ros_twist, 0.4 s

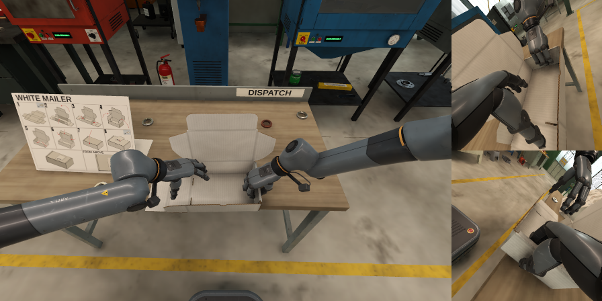R 460 -111 834, 1 -1 -100, -8 100 -1, 10, tips 17 35 123, 25 61 124, 6 61 124, -14 59 121. L 450 117 908, 6 -7 -100, -60 80 -9, 96, tips 17 13 122, 29 -106 123, 6 -107 125, -18 -107 121. Base. Head 0 50. Camera 127 0 1466, 64 0 -77, 0 -100 0

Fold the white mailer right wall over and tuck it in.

right_twist: {linear: {x: 0.000, y: 0.000, z: 0.000}, angular: {x: 0.00, y: 0.00, z: 0.00}}
right_gripper: {position: 0.001}
right_thumb: {thumb_x: 0.000, thumb_y: 0.000, thumb_z: 0.000}
right_index: {index_x: 0.000, index_y: 0.000, index_z: 0.000}
right_middle: {middle_x: 0.000, middle_y: 0.000, middle_z: 0.000}
right_ring: {ring_x: 0.000, ring_y: 0.000, ring_z: 0.000}
left_twist: {linear: {x: -0.030, y: -0.109, z: 0.027}, angular: {x: -0.07, y: -0.08, z: 0.63}}
left_gripper: {position: 0.096}
left_thumb: {thumb_x: 0.000, thumb_y: 0.000, thumb_z: 0.000}
left_index: {index_x: 0.000, index_y: 0.000, index_z: 0.000}
left_middle: {middle_x: 0.000, middle_y: 0.000, middle_z: 0.000}
left_ring: {ring_x: 0.000, ring_y: 0.000, ring_z: 0.000}
cmd_vel: {linear: {x: 0.000, y: 0.000}, angular: {z: 0.000}}
head: {pan: 0.00, tilt: 0.00}
